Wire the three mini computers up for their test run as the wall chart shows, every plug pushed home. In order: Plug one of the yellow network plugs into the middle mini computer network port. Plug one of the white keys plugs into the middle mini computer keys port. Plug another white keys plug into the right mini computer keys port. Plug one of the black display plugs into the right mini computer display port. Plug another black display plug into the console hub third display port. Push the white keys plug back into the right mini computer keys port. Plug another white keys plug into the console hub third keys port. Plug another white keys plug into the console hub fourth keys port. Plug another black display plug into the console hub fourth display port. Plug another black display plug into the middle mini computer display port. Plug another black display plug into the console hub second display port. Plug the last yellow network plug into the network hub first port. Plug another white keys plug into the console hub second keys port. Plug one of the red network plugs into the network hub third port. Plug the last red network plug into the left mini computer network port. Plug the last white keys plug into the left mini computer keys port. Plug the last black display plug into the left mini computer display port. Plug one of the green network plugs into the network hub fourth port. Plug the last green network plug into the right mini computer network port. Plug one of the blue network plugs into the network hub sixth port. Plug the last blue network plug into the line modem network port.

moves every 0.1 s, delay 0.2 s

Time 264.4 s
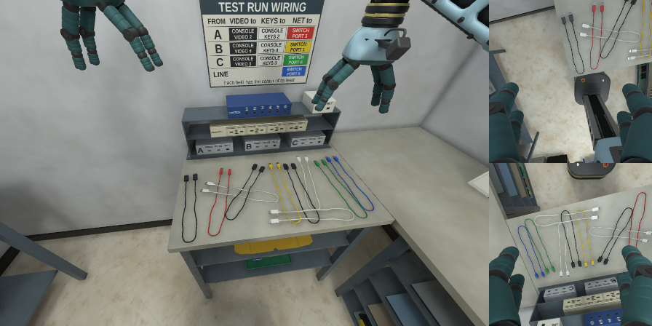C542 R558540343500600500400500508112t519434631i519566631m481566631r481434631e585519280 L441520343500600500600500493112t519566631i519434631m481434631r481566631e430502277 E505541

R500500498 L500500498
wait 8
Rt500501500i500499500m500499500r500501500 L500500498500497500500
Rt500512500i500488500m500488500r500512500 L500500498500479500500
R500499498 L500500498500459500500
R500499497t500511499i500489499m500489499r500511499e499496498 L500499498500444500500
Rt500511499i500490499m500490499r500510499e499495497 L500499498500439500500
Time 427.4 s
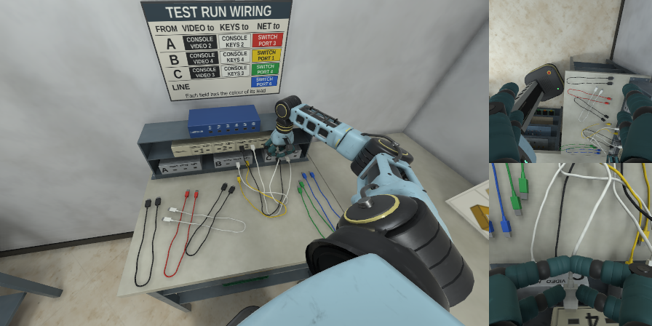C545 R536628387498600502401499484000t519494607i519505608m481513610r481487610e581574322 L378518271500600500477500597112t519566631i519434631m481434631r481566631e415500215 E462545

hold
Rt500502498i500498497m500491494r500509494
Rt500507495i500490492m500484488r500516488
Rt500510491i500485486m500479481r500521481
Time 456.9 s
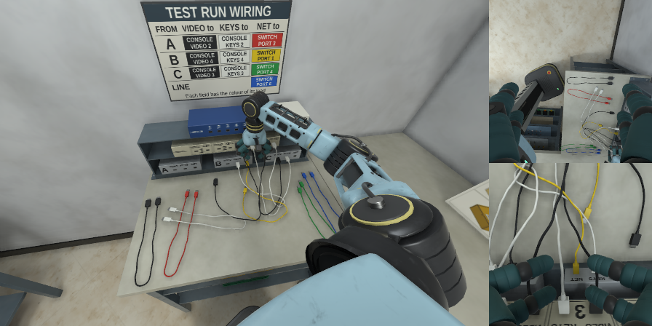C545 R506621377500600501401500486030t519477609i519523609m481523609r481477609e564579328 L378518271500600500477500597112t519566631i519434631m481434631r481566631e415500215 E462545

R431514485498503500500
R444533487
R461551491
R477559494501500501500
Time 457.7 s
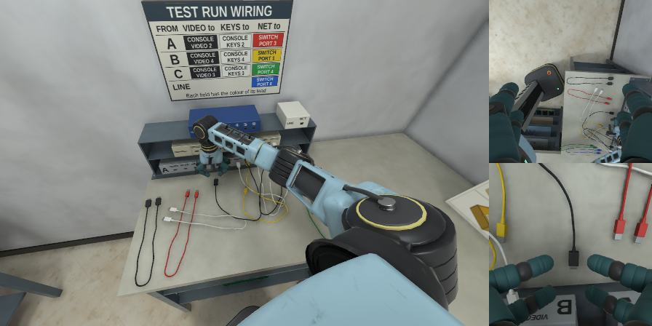C545 R470641369501600495400501491030t519477609i519523609m481523609r481477609e531585326 L378518271500600500477500597112t519566631i519434631m481434631r481566631e416500215 E462545

R500521499
R500511499
hold
hold
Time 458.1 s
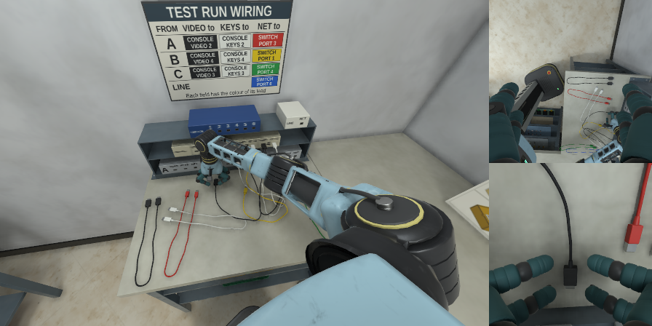C545 R468653369501600496400501491030t519477609i519523609m481523609r481477609e528588324 L378518271500600500477500597112t519566631i519434631m481434631r481566631e416500215 E462545

hold
hold
hold
R502506501500501500500t500501499i500498499m500498499r500502499
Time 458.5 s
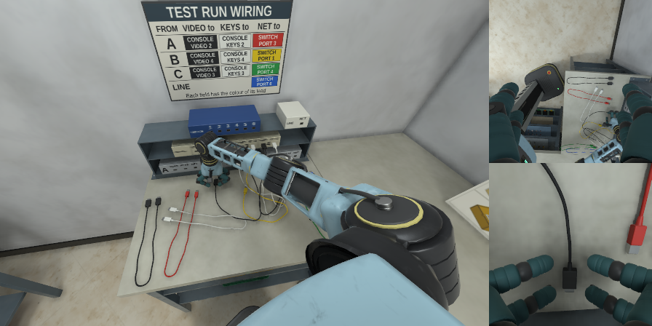C545 R468654369501600496400500491030t519477609i519523609m481523609r481477609e528589323 L378518271500600500477500597112t519566631i519434631m481434631r481566631e416500215 E462545

R502513501500502500500t500503498i500495497m500495497r500505497
R502517501t500501499i500498499m500498499r500502499
R501517499t500502500i500496499m500497499r500503499
R501515499t500500501i500501501m500502501r500498501
R501512498
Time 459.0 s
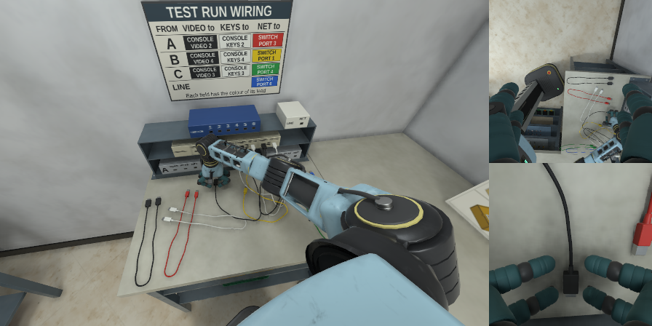C545 R469658369501600496400500493025t519479608i519520608m481520608r481480608e526589323 L378518271500600500477500597112t519566631i519434631m481434631r481566631e416500215 E462545

R501509498
R501506499m500501501r500499501
hold
R501501499
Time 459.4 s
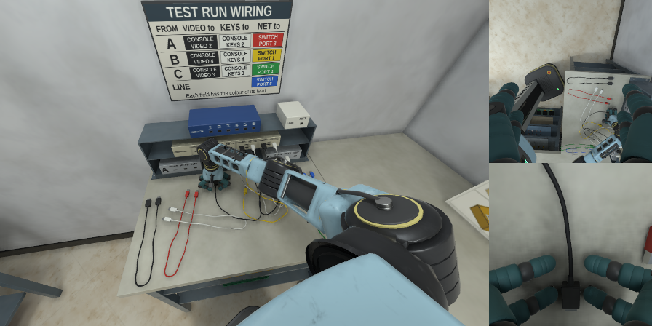C545 R469663369501600496400500493025t519479609i519521608m481521608r481479608e524589321 L378518271500600500477500597112t519566631i519434631m481434631r481566631e416500215 E462545

hold
hold
Rt500505501i500496501m500496501r500504501
hold
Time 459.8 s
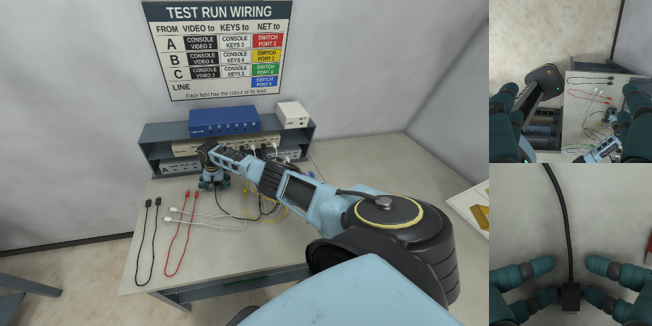C545 R468663370501600497400500493026t519479609i519521609m481521608r481479608e523590322 L378518271500600500477500597112t519566631i519434631m481434631r481566631e415500215 E462545

Rt500505500i500495500m500496501r500504501
Rt500506500i500495500m500496501r500504501
Rt500505500i500495500m500496501r500504501
Rt500505500i500495500m500501501r500499501
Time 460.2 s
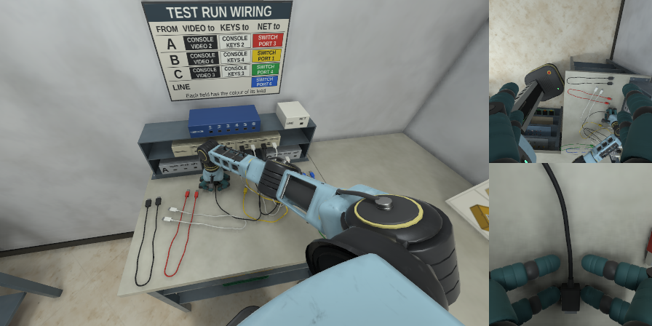C545 R468663370500600497400500493017t519484610i519517609m481518608r481482609e523590322 L378518271501600500477500597112t519566631i519434631m481434631r481566631e416500215 E462545

Rt500505500i500495500m500501500r500499500
Rt500505500i500495500
Rt500505500i500495500
Rt500505500i500495500
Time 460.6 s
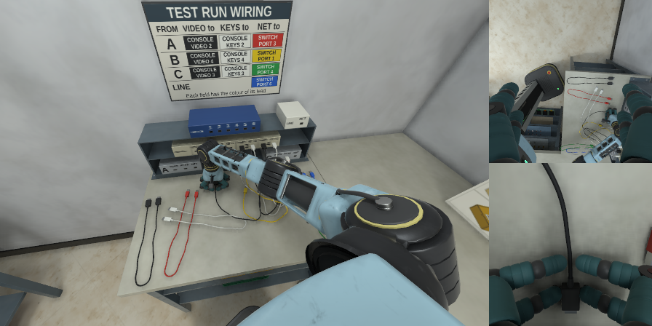C545 R468663370500600497400500493005t519490609i519512609m481517609r481483609e523589322 L378518271500600500477500597112t519566631i519434631m481434631r481566631e416500215 E462545

Rt500506500i500495500
Rt500506499i500494499
Rt500503497i500495496m500496498r500504498
Rt500508492i500487489m500488492r500513492
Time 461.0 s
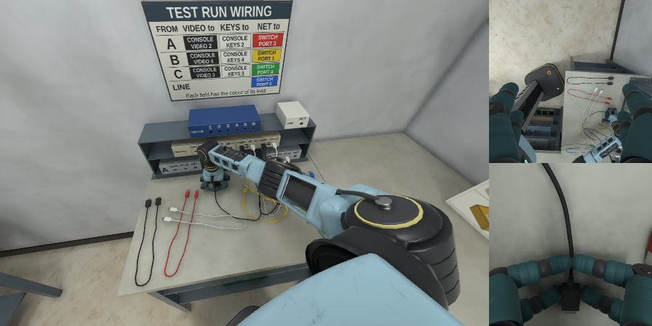C545 R468663370500600497400500493000t519495610i519508610m481517609r481483609e523589322 L378518271500600500477500597112t519566631i519434631m481434631r481566631e416500215 E462545

Rt500512488i500481483m500482487r500518487
Rt500513488i500481482m500482486r500518486
hold
hold
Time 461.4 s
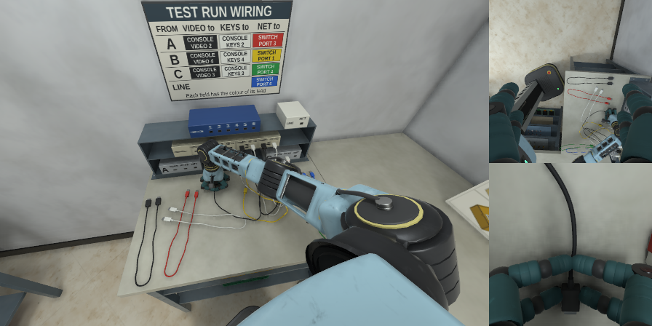C545 R468663370501600496400500493000t519496609i519507609m481515608r481485608e523589321 L378518271501600500477500597112t519566631i519434631m481434631r481566631e416500215 E462545

Ri500482483
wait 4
R501494499
R502487498
R502476499
R503468498e514493509
R503458498
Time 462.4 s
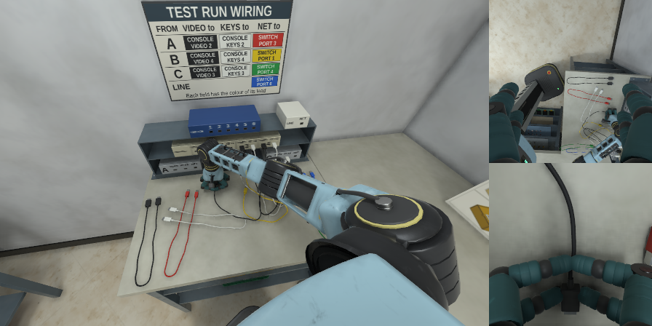C545 R469662369500600496400500493000t519496609i519507609m481515608r481485608e525589322 L378518271501600500477500597112t519566631i519434631m481434631r481566631e416500215 E462545

R503450498
R503441499
R505436498500500500500
R513436497501498500500
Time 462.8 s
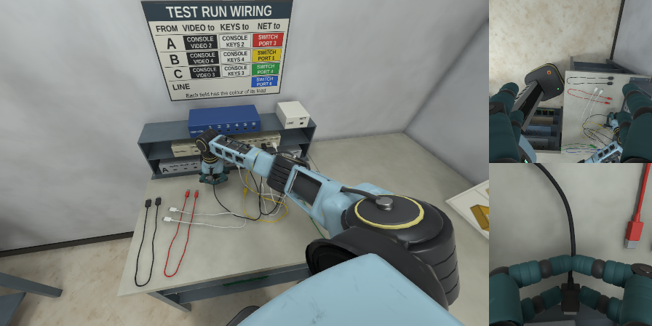C545 R469649369500600497400500493000t519496609i519507609m481515608r481485608e530587325 L378518271501600500477500597112t519566631i519434631m481434631r481566631e416500215 E462545

R522442495503495500500
R537468492504492500500
R547498491505491501500
R540530492503493500500
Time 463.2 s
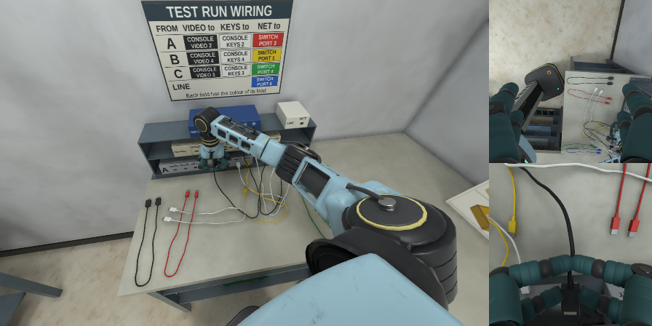C545 R473628369500600499400500491000t519496609i519507609m481515608r481485608e538583329 L378518271501600500477500597112t519566631i519434631m481434631r481566631e416500215 E462545

R526550497501496500500
R510557505
R501553513
R497542520
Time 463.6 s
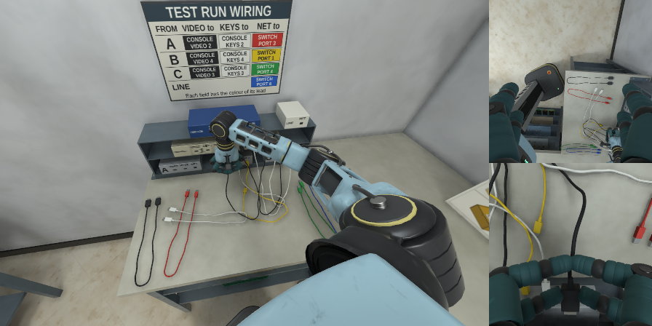C545 R485636367499600504402499482000t519496609i519507609m481515608r481485608e552587326 L378518271500600500477500597112t519566631i519434631m481434631r481566631e415500215 E462545

R497530524
R497519523
R497510519
R498505511
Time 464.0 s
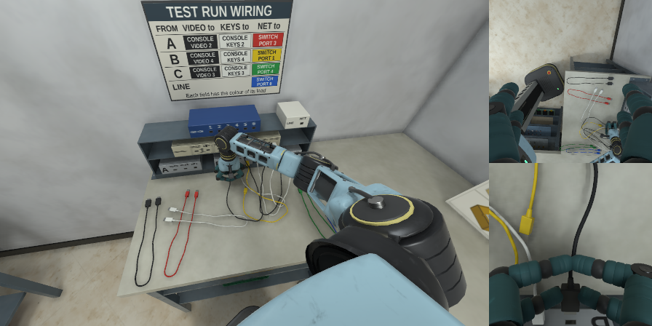C545 R485649373499600502402500482000t519496609i519507609m481515608r481485608e547589325 L378518271500600500477500597112t519566631i519434631m481434631r481566631e416500215 E462545

R499501505
hold
hold
R501499499501500500500
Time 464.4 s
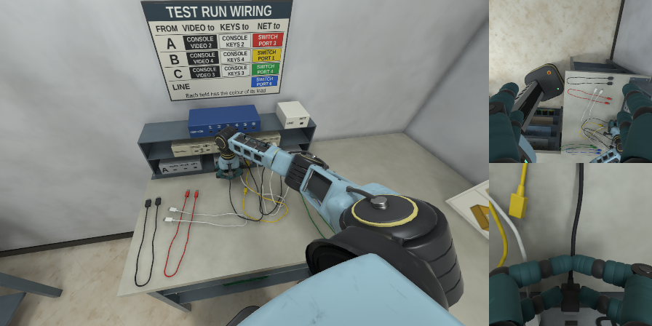C545 R484652378499600503402500482000t519496609i519507609m481515608r481485608e542589326 L378518271500600500477500597112t519566631i519434631m481434631r481566631e416500215 E462545

hold
hold
hold
hold
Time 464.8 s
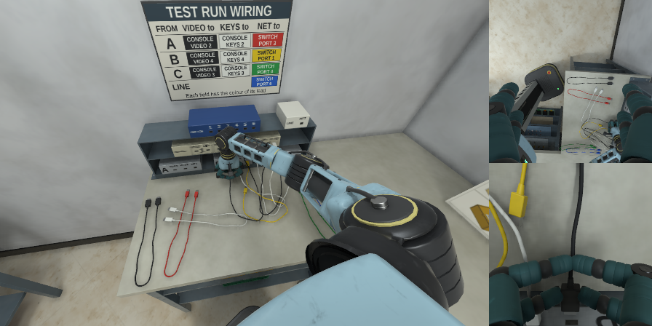C545 R484652378499600504402500482000t519496609i519507609m481515608r481485608e542589326 L378518271500600500477500597112t519566631i519434631m481434631r481566631e416500215 E462545

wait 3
R499499503499499500500
R498498506
R498498507499499500500
R498498507
R499499506
